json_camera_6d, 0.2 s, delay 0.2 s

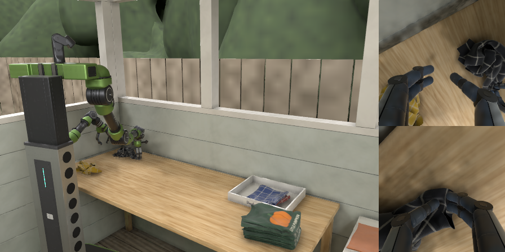R -407 243 2502, 3 97 24, 37 21 -90, 12, tips 0 -13 143, 12 16 145, -12 16 145. L -676 128 2483, 4 94 33, 93 -15 32, 30, tips 0 24 145, 12 -23 147, -12 -23 146. Base. Camera 1659, -2 -97 -25
{"right": {"position": [-0.407, 0.243, 2.502], "rotation": [0.928, -0.115, 0.354, 0.371, 0.215, -0.903], "gripper": 0.012, "thumb": [0.000, -0.013, 0.143], "index": [0.012, 0.016, 0.145], "middle": [-0.012, 0.016, 0.145]}, "left": {"position": [-0.676, 0.128, 2.483], "rotation": [-0.354, -0.296, 0.887, 0.935, -0.148, 0.324], "gripper": 0.030, "thumb": [0.000, 0.024, 0.145], "index": [0.012, -0.023, 0.147], "middle": [-0.012, -0.023, 0.146]}, "base": [0.000, 0.000, 0.000]}

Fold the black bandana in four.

{"right": {"position": [-0.407, 0.247, 2.502], "rotation": [0.928, -0.113, 0.354, 0.371, 0.214, -0.904], "gripper": 0.003, "thumb": [0.000, -0.008, 0.142], "index": [0.012, 0.013, 0.145], "middle": [-0.012, 0.012, 0.145]}, "left": {"position": [-0.676, 0.129, 2.483], "rotation": [-0.354, -0.295, 0.887, 0.935, -0.148, 0.324], "gripper": 0.030, "thumb": [0.000, 0.024, 0.146], "index": [0.012, -0.024, 0.147], "middle": [-0.012, -0.023, 0.146]}, "base": [0.000, 0.000, 0.000]}
